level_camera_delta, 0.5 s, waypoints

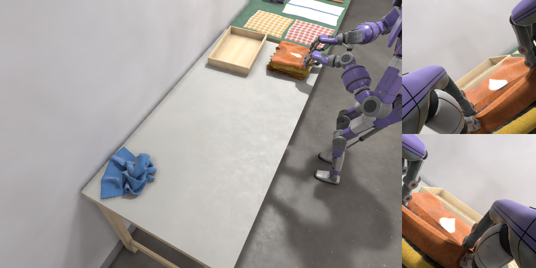R 659 991 1421, -48 87 12, -83 -49 25, 1, tips 13 37 124, 22 52 126, 2 53 127, -13 49 123. L 596 992 1299, -37 87 33, 69 49 -53, 0, tips 18 -39 124, 21 -53 126, 7 -52 126, -13 -47 121. Base. Camera 1091, 0 78 63, 100 0 0

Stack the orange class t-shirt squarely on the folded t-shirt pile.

R500501500500500500499t505521491i498491495m502499496r500509500 L500501499500500500500t500481491i499510495m498500496r499490501 B500500500
